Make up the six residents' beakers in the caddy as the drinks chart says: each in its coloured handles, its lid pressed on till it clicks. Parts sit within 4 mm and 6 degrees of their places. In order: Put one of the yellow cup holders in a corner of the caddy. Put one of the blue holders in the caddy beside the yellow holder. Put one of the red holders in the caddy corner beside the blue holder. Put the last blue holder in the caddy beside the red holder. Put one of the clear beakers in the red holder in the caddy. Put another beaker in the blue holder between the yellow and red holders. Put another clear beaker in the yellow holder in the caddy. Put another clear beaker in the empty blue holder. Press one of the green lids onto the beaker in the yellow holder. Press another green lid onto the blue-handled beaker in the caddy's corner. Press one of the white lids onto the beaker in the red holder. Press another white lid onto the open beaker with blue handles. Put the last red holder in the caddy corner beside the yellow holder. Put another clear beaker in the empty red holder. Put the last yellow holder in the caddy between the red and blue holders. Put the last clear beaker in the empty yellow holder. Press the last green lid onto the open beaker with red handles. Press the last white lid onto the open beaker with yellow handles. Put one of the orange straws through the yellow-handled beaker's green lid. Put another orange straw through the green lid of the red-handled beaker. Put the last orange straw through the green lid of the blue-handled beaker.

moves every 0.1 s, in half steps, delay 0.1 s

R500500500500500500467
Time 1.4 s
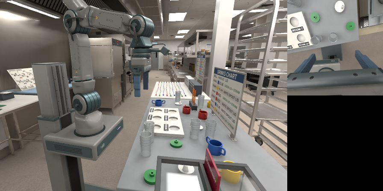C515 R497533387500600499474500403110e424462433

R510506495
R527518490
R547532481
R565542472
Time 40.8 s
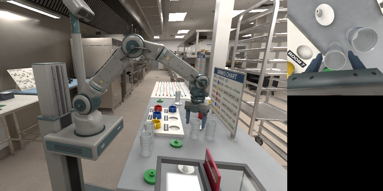C515 R566586423500600500575500434071e488488419

hold
R500500500500500500497
R498490506
R492472516
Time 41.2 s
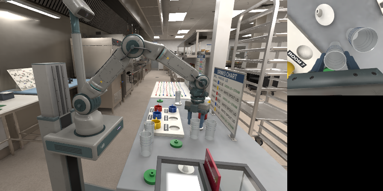C515 R566586423500600500575500434051e488487419

R483456536
R472448560
R466446579
R463448587
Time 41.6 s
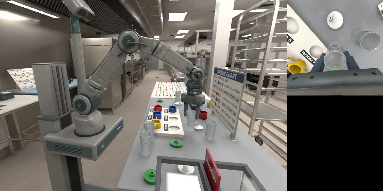C515 R562577433501600500575500434051e483483423

R460454590
R461464592
R458476595
R457486597
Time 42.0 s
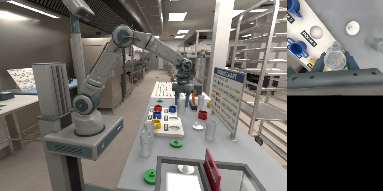C515 R552567456501600500575500434051e474475433

R456492599
R456492599
R456494599
R456494599
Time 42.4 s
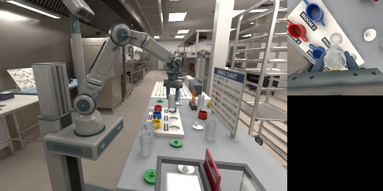C515 R542566477501600500575500434051e470474440

R456494599
R456492599
R457494597
R458498595
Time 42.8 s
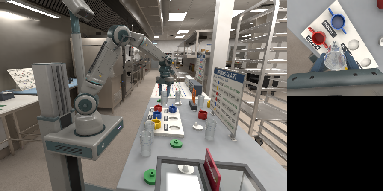C515 R534565496501600500575500434051e469474446

R466508579
R477524551
R489526526
hold
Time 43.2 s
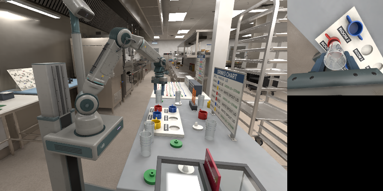C515 R527568512501600500575500434051e470476454

R497502501
hold
hold
R501508498
R499518496
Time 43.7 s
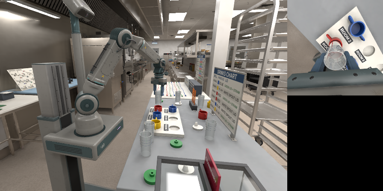C515 R527569512501600500575500434051e470476454

R499524496
R499526497
R500534500
R500542500
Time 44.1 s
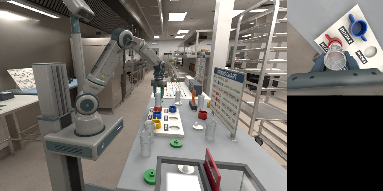C515 R526573511500600500575500434051e471477454

R500540500
R500532500
R498520499
R498512499
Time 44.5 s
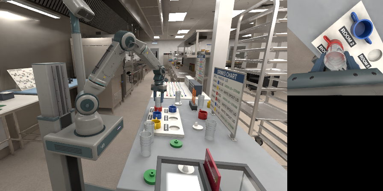C515 R527582511501600500575500434051e474479456

hold
hold
R500500500
hold
R500500500500500500528
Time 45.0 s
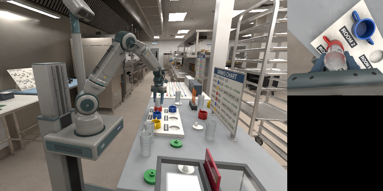C515 R527584511501600501575500434051e475480456

hold
hold
hold
R500496500
R499480497
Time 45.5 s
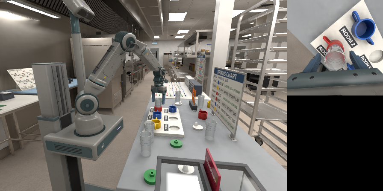C515 R527584511501600500575500434079e475480456

R498460493
R495442477
R491436454
R483450428
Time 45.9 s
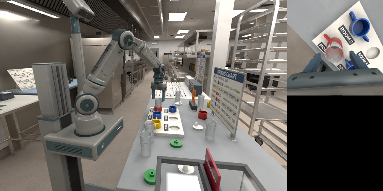C515 R526574508501600501575500434079e469475451

R479472410
R480488402
R480496400
R479498399
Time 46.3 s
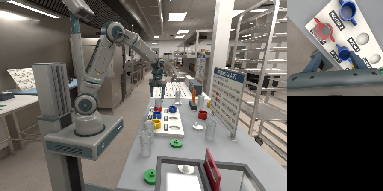C515 R522568488501600501575500434079e457468442

R478498401
R478500401
R478502401
R478502401
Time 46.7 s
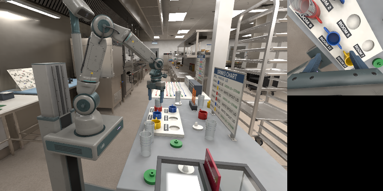C515 R517568466501600501575500434079e446464436

R479504399
R480506400
R480506402
R478506401
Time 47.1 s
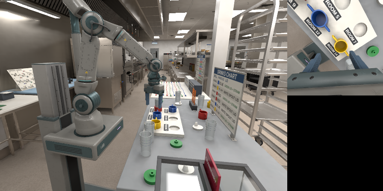C515 R512570444500600501575500434079e439463433

R478506401
R479508403
R481512410497500501500
R485518433
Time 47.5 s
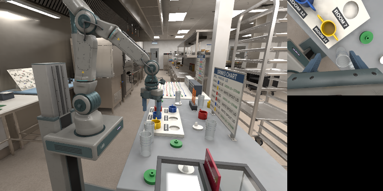C515 R508571423500600501575500434079e437463431

R490524456
R495516479
hold
hold
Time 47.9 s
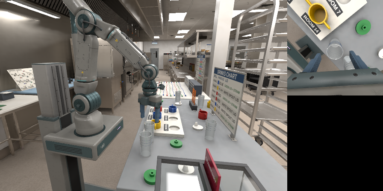C515 R506575415500600500575500434079e438463429

hold
R499514502500500500492
R499528502
R501538503
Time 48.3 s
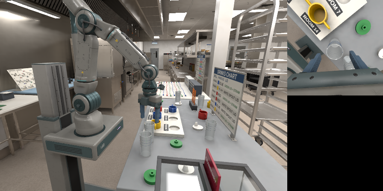C515 R506576415500600500575500434077e439463429

R500542500
R498536499
R498526499
R500516500
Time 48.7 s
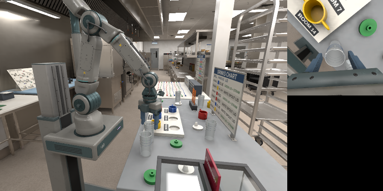C515 R506585415500600500575500434071e446464427

R500508500
R500504500
hold
hold
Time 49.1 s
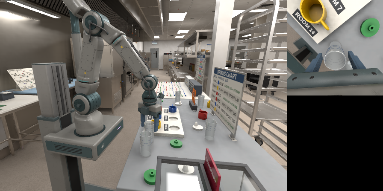C515 R506587415500600500575500434071e447465427

hold
R500498500500500500478
hold
hold
hold
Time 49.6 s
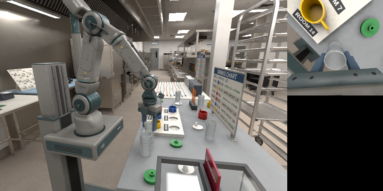C515 R506587415500600500575500434052e447465427

R501490503
R502472505500500500496
R504448514
R506428525
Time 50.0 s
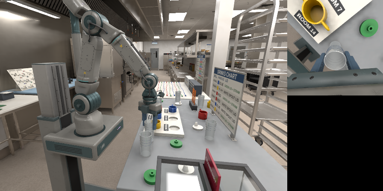C515 R506582416500600500575500434052e442463429

R509416535
R511412542
R514422552
R516440567
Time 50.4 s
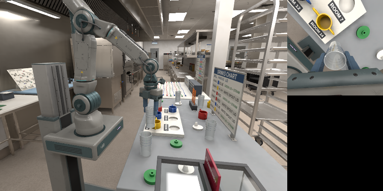C515 R508564424500600499575500434052e432462433

R522466582
R525492592
R525510596
R525514596
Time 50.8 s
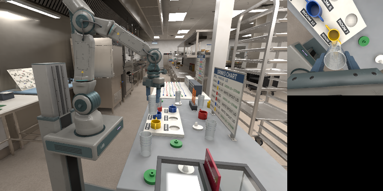C515 R512558440500600499575500434052e434462434

R523514595
R525514596
R523516595
R523520591
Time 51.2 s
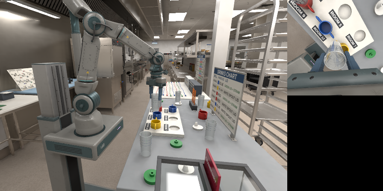C515 R518562464500600499575500434052e447464436

R517526572
R511534546
R505528523
hold
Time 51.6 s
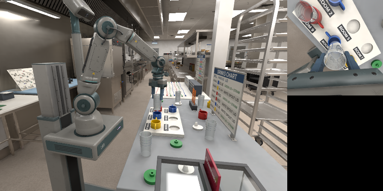C515 R521567477500600500575500434052e454467439

hold
hold
hold
R502510501
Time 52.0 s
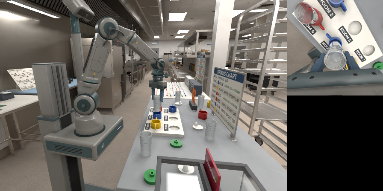C515 R521569478500600500575500434052e456467439

R502518501
R500524500
R498526499
R500536500
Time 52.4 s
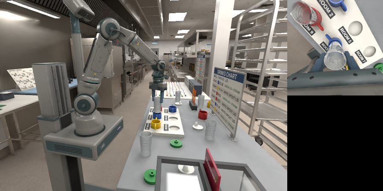C515 R522572478500600500575500434052e457468440

R500542500
R500540500
R498532499
R499520497
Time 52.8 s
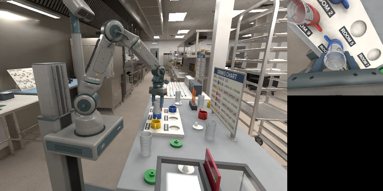C515 R522580478500600500575500434052e462470440

R501512498
hold
hold
hold
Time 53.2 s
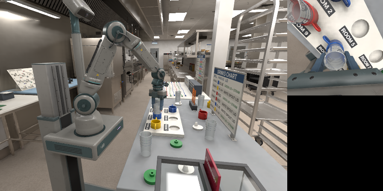C515 R522584478500600500575500434052e464471441

R500500500500500500527
hold
hold
hold
